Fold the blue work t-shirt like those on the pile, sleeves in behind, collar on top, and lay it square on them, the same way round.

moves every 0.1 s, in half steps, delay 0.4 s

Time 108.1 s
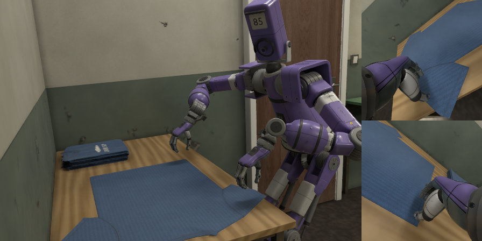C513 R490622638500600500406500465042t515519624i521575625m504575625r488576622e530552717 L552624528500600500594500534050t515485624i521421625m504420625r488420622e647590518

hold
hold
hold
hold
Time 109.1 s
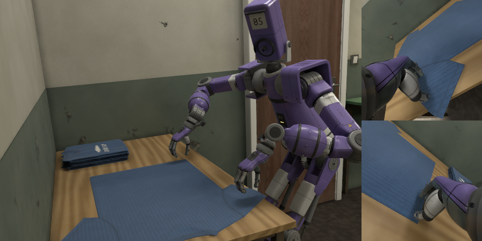C513 R488629641500600500406500465042t515519624i521575625m504575625r488576622e532554718 L552629530500600500594500534050t515485624i521421625m504420625r488420622e647593521

R501520498e494506493 L500520500
R500516500e495502495 L500516500
R498508500e497502497
Re500502498
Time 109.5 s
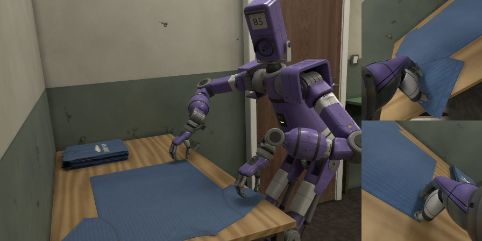C513 R488634641500600500406500465042t515519624i521575625m504575625r488576622e531556717 L552634530500600500594500534050t515485624i521421625m504420625r488420622e648595522

Rm500501501
hold
Rt501500500i500501501
Lm500501500
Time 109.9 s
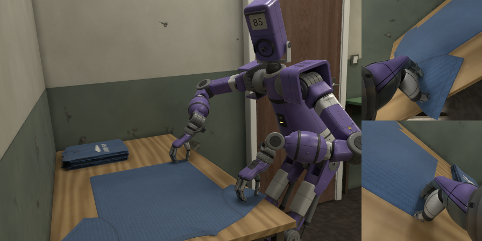C513 R488637641500600500406500465041t515518624i521575625m504575625r488576622e530557716 L552637530500600500594500534050t515485624i521421625m504420625r488420622e649596523

R500504502m500502501 L498502500t500501501
hold
R500506502t500502500i500499500m500499500r500498500 L500504500t500498500i500502500m500503500r500502500
R498506500t500506500i500496500r500493500 L498504500t501491499i500504500m500502500r500506500
Rt501513498i500492498m500496499r500493500 L496504499t501481497i500510499m500505499
R496506499t502522495i500486497m500493499r500494500 L493504498t503468492i500517497m500509498r500505500
Rt502528491i499482496m500491498r500496500 L493504498t503466488i499521495m500512497r500505500
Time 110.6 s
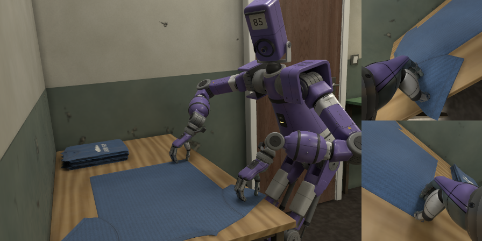C513 R488637641500600500406500465041t515518624i521575626m504575625r488576622e530557716 L552637530500600500594500534050t515486625i521421625m504421625r488420622e648596523

R498504499t501520493m500492498r500496500 L496502499t502478491m500511498r500507500
R498502499t500509497i500492498m500494499r500495500 L496500499t500496500i500507499m500507500r500508500
R496502499t500502500i500495499m500496500r500495500 L495500497t499504503i500503500m500503501r500507500
R494502499t500500501i500496500m500498501r500495500 L493500498t499506504i500503501r500506500
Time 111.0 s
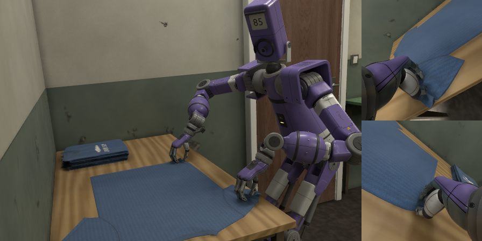C513 R487637641500600500406500465016t517536621i521564624m504569624r488568622e530557716 L551638530500600500594500534015t517461620i521434623m504428624r488427622e648596523

R496502499t500499501i500497500r500496500 L493500498t499507504i500501501m500500501r500505500
R496502499i500496500m500499501r500496500 L493500498t499506503m500500501r500504500
R496502499i500497500m500499501r500497500 Lt499505502m500501501r500503500
R493504498t500503499i500497499m500498500 L495502497t500502501r500502500
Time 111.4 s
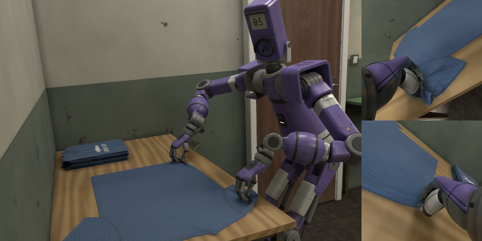C513 R487637640500600500406500465002t517543620i521559623m504562623r488562622e530558715 L550638530500600500594500534001t517454619i520440623m504437623r488436622e647597523

Rt500510497i500494498m500497499r500498500 L493502498t500496499i500503500m500502500r500502500
R496504499t501513496i500492497m500496499 L493502498t501491497i500505499m500503500
R494502499t502521491i499487495m500494498 L493502498t502481492i500511496m500506498
R494504499t503524488i499484494m500493498r500498500 Lt503477488i500514494m500508497r500502500
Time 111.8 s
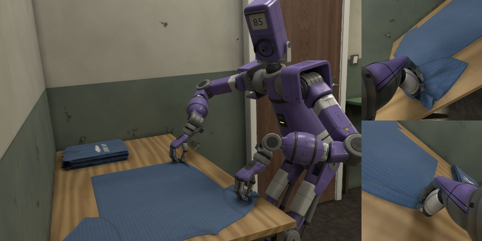C513 R486637640500600500406500465003t516540621i521556624m504560624r488558622e529558715 L549638529500600500594500534006t516461622i521441624m504438624r488440622e646597523

R494504499500502500500t503526486i499482492m500493497 L494500499t503477487i499516493m500508497
R496504499i500481492r500498500 L493500498t503483490r500502500
Rt503525488i500482493m501494498r500498500 Lt503485492i498514494r500502500
Rt503522489i499483493 Lt504487494i499513495m501504499r500502500
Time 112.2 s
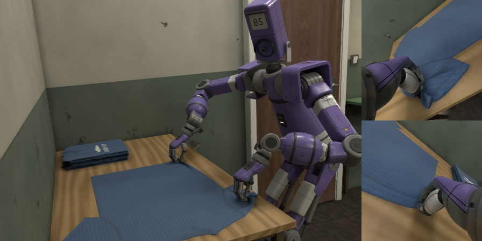C513 R485637640500600500406500465000t516542621i520557624m504556623r488556622e529558714 L548638529500600500594500534000t516452619i521445623m504443623r488442622e644598523

Rt503524488i496483493m501493498r500498500 Lt504484492i500516494m501505499r500502500
Rt505527485i498480491m500491496 Lt505481489i500518492m501506498r500502500
Rt505528485r500498500 L498502500t505480488i499519491m500507497
Rt505529484i497480490m500491496 Lt505479488i500519491m500507497r500502500
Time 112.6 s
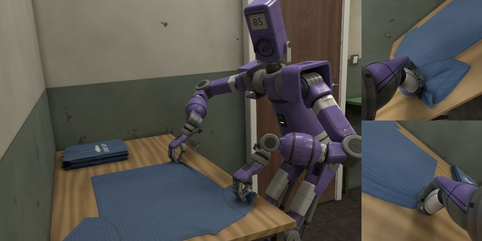C513 R484637639500600500406500466000t514544621i521556625m504556624r488554622e528558714 L547638529500600500594500534000t514449618i519444624m504446622r488445622e643598523

Ri497479490
Rt505529484m501490496 Li496516493m501507498
Li499518492
Rr500499500 Lt501510506i500500501m500501502r500505500
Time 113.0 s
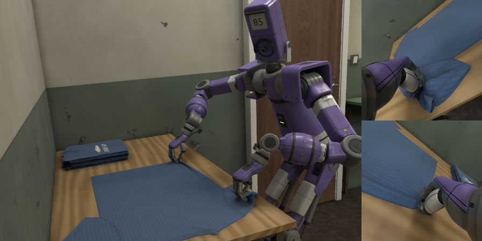C513 R484637639500600500406500466000t515544621i522555625m503555624r488552622e529558714 L547638529500600500594500534000t515447618i523448623m504447622r488447622e643598523

Rt506530484 Lt500510507i497500502m500501502
Li497501501m500502501
Lt501504503i499505499m500504500
Rt506530483i498477489m501489495 Li499507498m500505500
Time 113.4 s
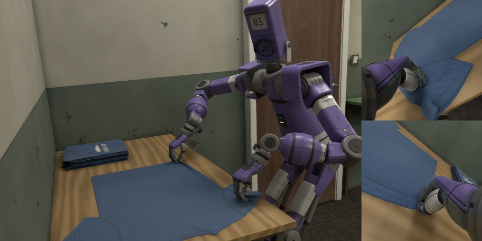C513 R484637639500600500406500466000t514543622i521555625m503555624r488551622e528558714 L547638528500600500594500534000t515446618i524449624m504447623r488448622e643598523

Rr500499500 L500504498m500505500
R499502502 L500498498t502496498i498508497m501504498
R496496501 L498492499t504481491i498517493m501508495
R496492501 L496486499t506468481i497524488m502512492
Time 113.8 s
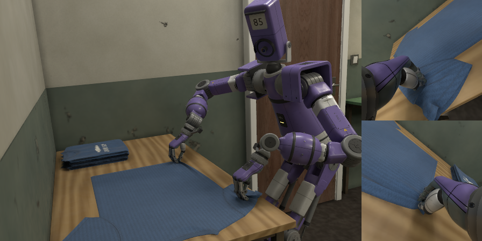C513 R484637639500600500406500466000t514544622i521556625m503555624r488551622e529558714 L547637529499600500594500534000t513450623i522446626m504449626r488453622e643598523

R496486499t506531483 L496480499t506469481
R496484499 L495476497t505476485i494515492
R496486499 L495478497i497516491m502505497
R496488499t506531482i498476489r500499499 L496482499t503509504i499500500m501495503r500496500
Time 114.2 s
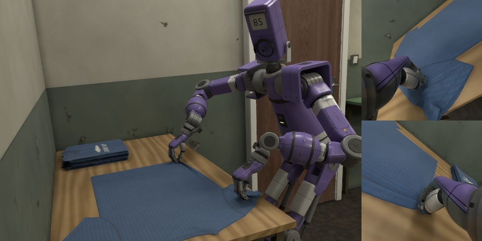C513 R484636639500600500406500466000t514544622i521556625m502555625r487550622e528557714 L546636528500600500594500534000t515447622i525452625m503450626r488453622e643598523

R498490499 L496486499t503511504i499500500
R500494500 L498490499t503509503
Rm502488495 Lt503499499i498507497m500496502
Lt502498500i499507496m499495502
